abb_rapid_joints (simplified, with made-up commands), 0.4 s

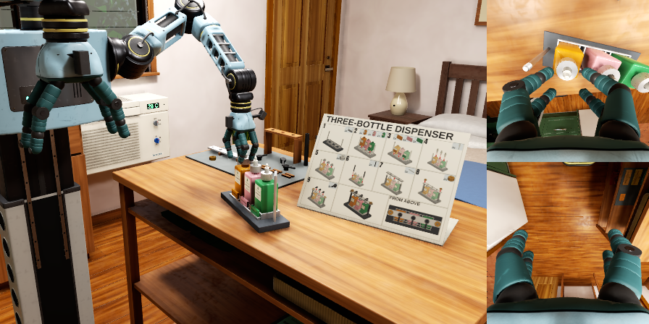R joints 114 21 -101 64 -69 98 133, 555 -125 383, 0 0 -100, 0 100 0, 112, tips 19 -66 131, 19 66 131, -19 66 131, -19 -66 131. L joints 36 125 -69 129 -82 53 0, 249 476 159, 0 0 -100, 99 -12 0, 39, tips 19 28 131, 19 -28 131, -19 -27 131, -19 26 131. Torso joints 797. Base. Camera 1196 -376 548, -70 64 -31, 67 74 1
T_ROB_R: MoveAbsJ [114.4,21.2,-100.8,64.2,-68.9,98.2,132.5], v10, fine, tool0;
T_ROB_R: g_MoveTo 111.7;
T_ROB_R: Set_thumb [18.6,-65.9,131.2];
T_ROB_R: Set_index [18.6,65.7,131.2];
T_ROB_R: Set_middle [-18.6,65.7,131.2];
T_ROB_R: Set_ring [-18.6,-65.7,131.2];
T_ROB_L: MoveAbsJ [36.3,124.6,-68.5,128.5,-82.5,53.2,0.3], v10, fine, tool0;
T_ROB_L: g_MoveTo 39.2;
T_ROB_L: Set_thumb [18.5,27.5,131.1];
T_ROB_L: Set_index [18.6,-27.8,131.2];
T_ROB_L: Set_middle [-18.6,-26.5,130.9];
T_ROB_L: Set_ring [-18.6,26.4,130.8];
Set_torso [797.1];
Set_base [0.0,0.0,0.0];

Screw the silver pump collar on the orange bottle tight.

T_ROB_R: MoveAbsJ [114.4,21.2,-100.8,64.3,-68.9,98.2,132.6], v10, fine, tool0;
T_ROB_L: MoveAbsJ [32.1,122.9,-63.4,125.1,-79.7,53.7,57.2], v60, fine, tool0;
T_ROB_L: Set_thumb [18.5,27.5,131.2];
T_ROB_L: Set_index [18.6,-27.6,131.2];
T_ROB_L: Set_middle [-18.6,-27.1,130.8];
T_ROB_L: Set_ring [-18.6,27.2,130.8];
Set_base [-0.1,0.0,0.0];
